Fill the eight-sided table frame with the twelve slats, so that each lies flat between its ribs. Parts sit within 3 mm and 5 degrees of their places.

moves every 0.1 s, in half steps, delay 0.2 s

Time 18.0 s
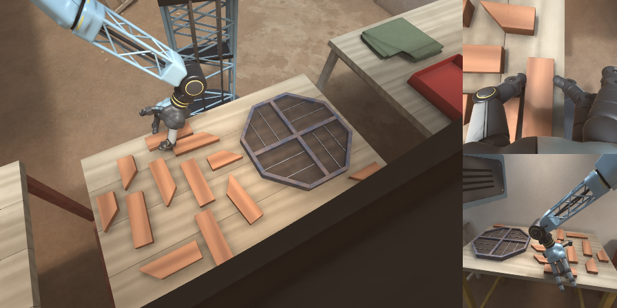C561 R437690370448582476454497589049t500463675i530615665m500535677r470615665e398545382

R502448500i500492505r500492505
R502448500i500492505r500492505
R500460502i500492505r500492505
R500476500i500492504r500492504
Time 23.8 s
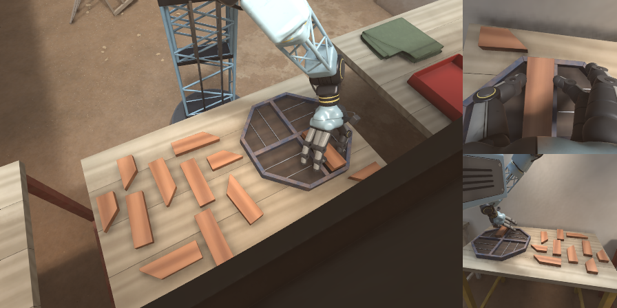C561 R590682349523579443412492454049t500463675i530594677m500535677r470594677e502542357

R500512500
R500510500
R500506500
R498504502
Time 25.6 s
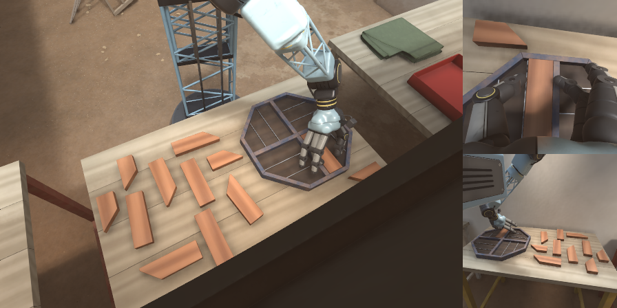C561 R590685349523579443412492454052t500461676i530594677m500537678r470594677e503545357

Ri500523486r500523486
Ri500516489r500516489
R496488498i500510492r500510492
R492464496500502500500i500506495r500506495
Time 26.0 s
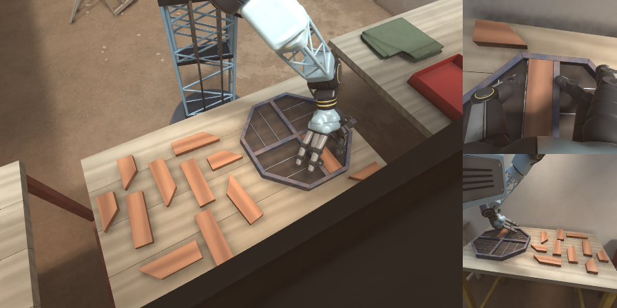C561 R590685349523579443412492454059t500458676i530616664m500540678r470616664e503545357

R474452483500510500500
R445458461502522500500i500504496r500504496
R421474444502532500500t500497500i500502498m500502500r500502498e442480491
R411486436500534498500i500502498r500502498
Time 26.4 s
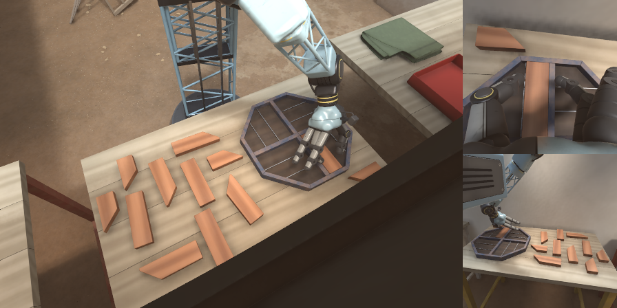C561 R586679347520579442410492458060t500458676i530623659m500541678r470623659e498538356

R407496436500536498500i500504497r500504497
R407496436500536500500
R407500436502536500500i500502498r500502498
R409498434502536500500e446496497
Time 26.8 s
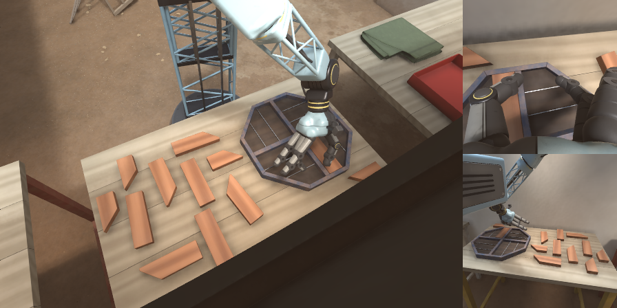C561 R568676333506579440402494481063t500455676i530623658m500542678r470623658e485536355

R407498434500536500500e446500499
R407498436500536500500e446502499
R407500436500536500500
R408494432500536498500
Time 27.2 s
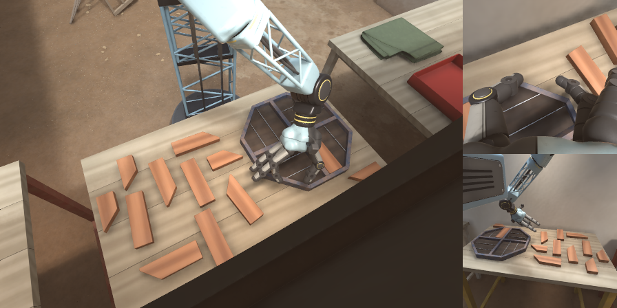C561 R548676320491580441400494506064t500455676i530625657m500542678r470625657e473536354

R409502436500534498500
R408496434500534500500e454504505
R409496434500536500500
R407496434500536500500
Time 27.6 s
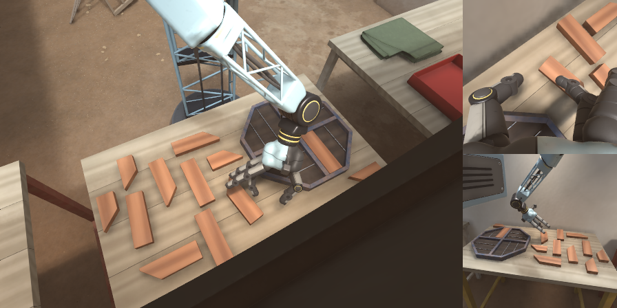C561 R529676306478580445405495531064t500455676i530625657m500542678r470625657e464535355

R408494432500536498500
R409498436500536498500
R407498434500536498500e466518503
R407498434500534500500e468522505
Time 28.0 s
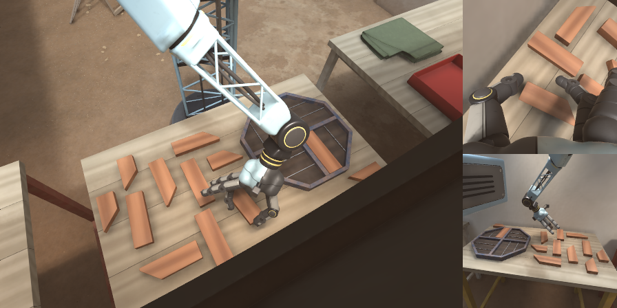C561 R509675293465581453416496555064t500455676i530625657m500542678r470625657e456537356

R406498434500534500500
R409502436500536498500
R410496432498536498500
R411500436498534500500
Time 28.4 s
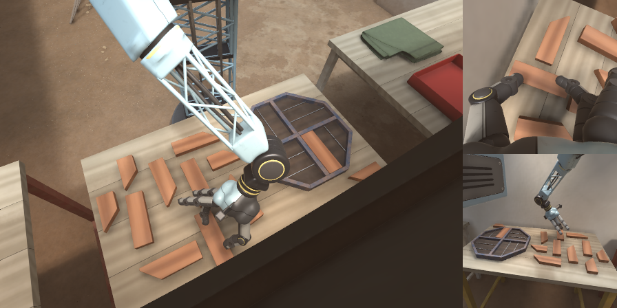C561 R489675279455582464433496574064t500455676i530625657m500542678r470625657e451542357

R425506448498526500500
R449514463498518500500
R474516481498510500500
R490510492
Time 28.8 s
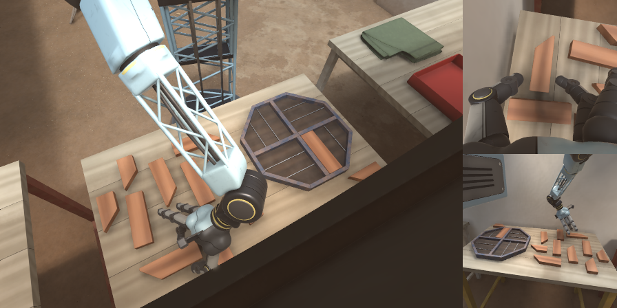C561 R472676267449582474451497587064t500455676i530625657m500542678r470625657e450549357

R496504498
R498502500500500500500
hold
hold
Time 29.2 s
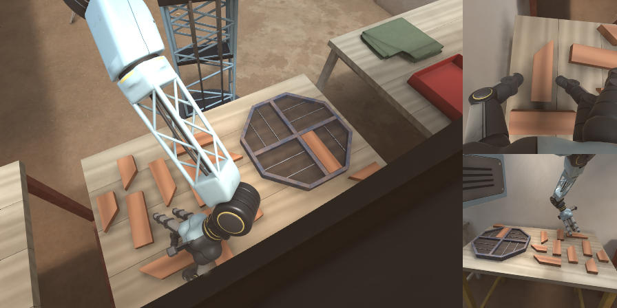C561 R470678266448582475453497588064t500455676i530625657m500542678r470625657e451551357

R500500500
hold
hold
R494518504
R488538506500502500500
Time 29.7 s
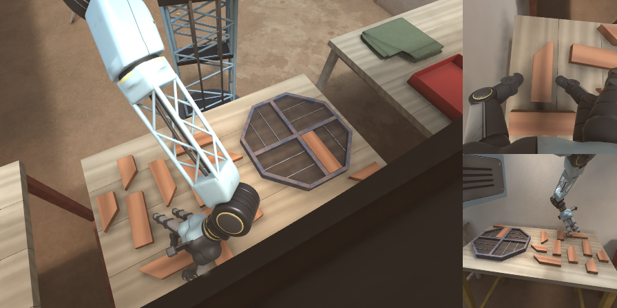C561 R470678266448582475454497589064t500455676i530625657m500542678r470625657e451551357

R488550508
R492548504
R498540504
R500530500
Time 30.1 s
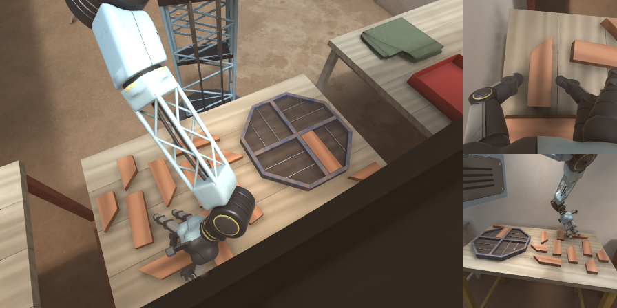C561 R468687267448582476455497589064t500455676i530625657m500542678r470625657e452557358

R502518500
hold
hold
Rt500502500m500499500
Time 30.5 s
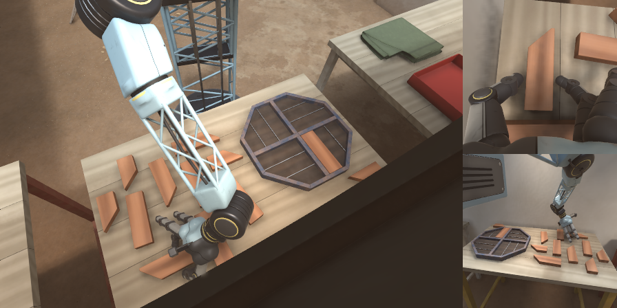C561 R468691267448582476454497589064t500455676i530625657m500542678r470625657e453561358

Rt500505500m500495500
Rt500508500m500492500
Rt500511500m500489500
Rt500502500m500497500
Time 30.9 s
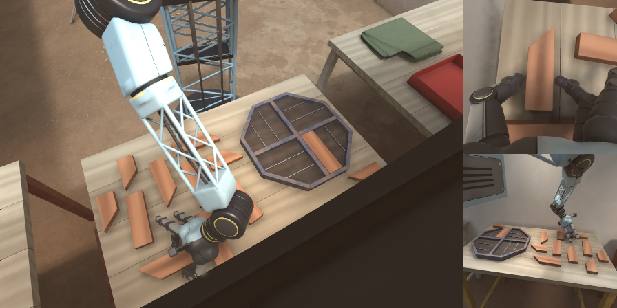C561 R468691267448582476454497589057t500458676i530625657m500539678r470625657e453560358

Rt500509498i500496504m500485497r500496504
Rt500518495i500493506m500470491r500493506
Rt500525492i500493506m500462485r500493506
R500498500i500492506m500463486r500492506
R500486500t500528492i500492506m500461485r500492506
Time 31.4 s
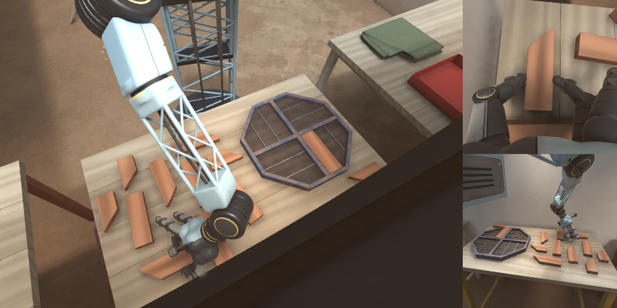C561 R468691267448582476454497589050t500462676i530620661m500535678r470620661e453560358

R500470500i500492506r500492506e484480500
R498452500t500527492i500492505r500492505
R500444502i500492505r500492505
R500448500i500492505r500492505
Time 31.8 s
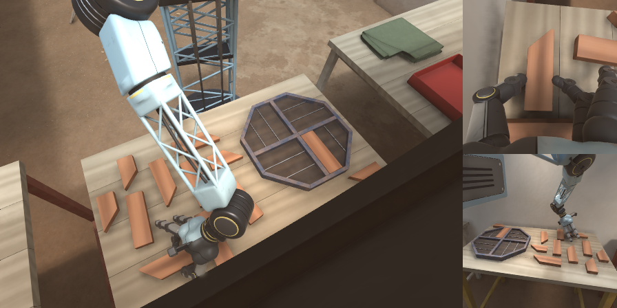C561 R468687267448582476454497589049t500463675i530612668m500535678r470612668e451557358

R500460500i500492505r500492505
R500478502
R500490500
hold
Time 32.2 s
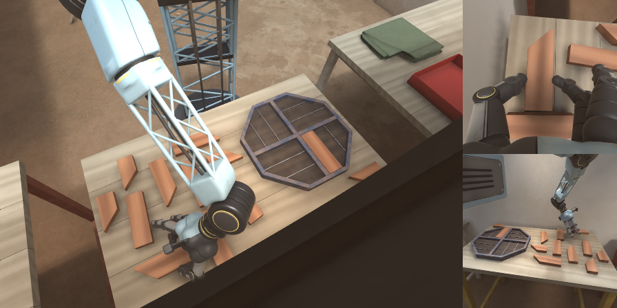C561 R467678267448582475454498589049t500463675i530602673m500535678r470602673e448550358

hold
R514496514500494502500
R533492529502488502500
R557492549502480502500
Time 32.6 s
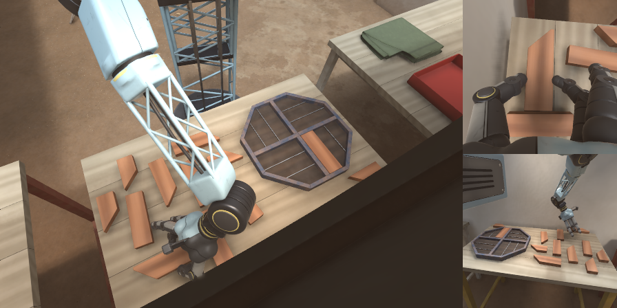C561 R468677267448582476454497589049t500463675i530600675m500535678r470600675e448549358

R571496560502474502500
R582500568502472502500
R584498568504472502500e514478496
R586500570504470504500
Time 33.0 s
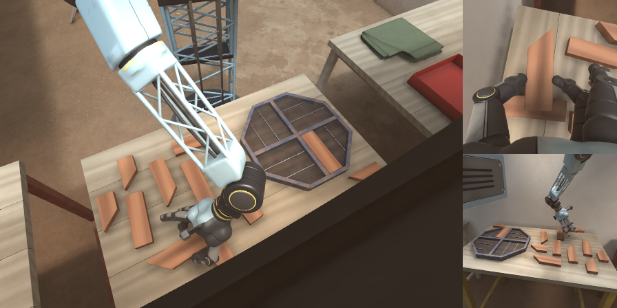C561 R480676277451582469441496580049t500463675i530600675m500535678r470600675e449542357

R584500570504470504500
R584500570502470502500
R584500570502472502500
R582500570502472504500e532492495
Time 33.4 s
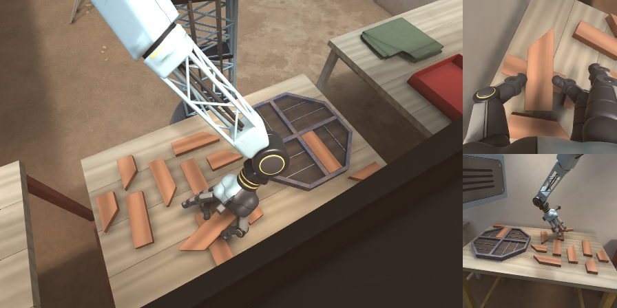C561 R495676290456581461427493568049t500463675i530600675m500535678r470600675e453539356

R584500568504470504500
R584500568504470504500
R584498568502470504500
R584500570502470504500
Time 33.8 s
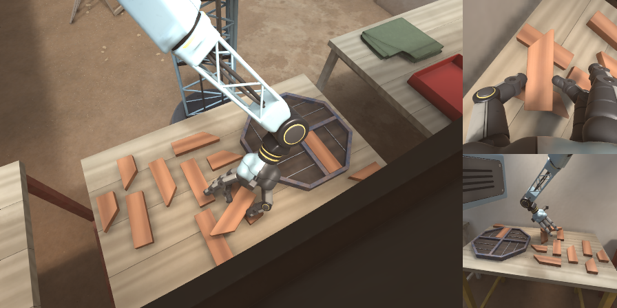C561 R515676306465581453413490548049t500463675i530600675m500534678r470600675e462536355

R584502570502470502500e552502497
R582500568500472502500e548506497
R582500568500472504500
R584500570500470504500
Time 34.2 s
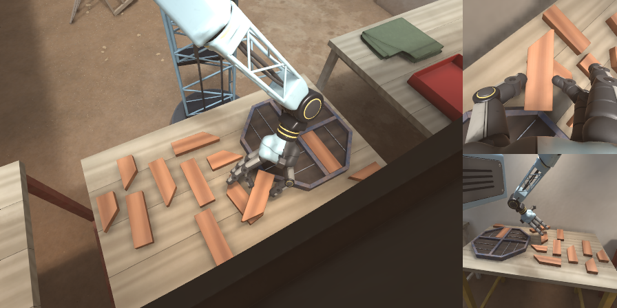C561 R533676320474581447405488528049t500463675i530600675m500534678r470600675e473536354

R584502570502470504500
R582498568500470502500
R582498568500470502500e564508507
R584500570500470504500e566512509
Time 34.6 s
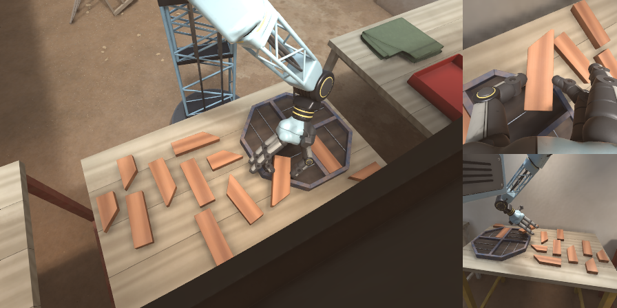C561 R550676334483580443401485508049t500463675i530600675m500534678r470600675e487536355

R584500568500470504500
R584496566500470502500
R582498568500470502500
R584500570498470504500
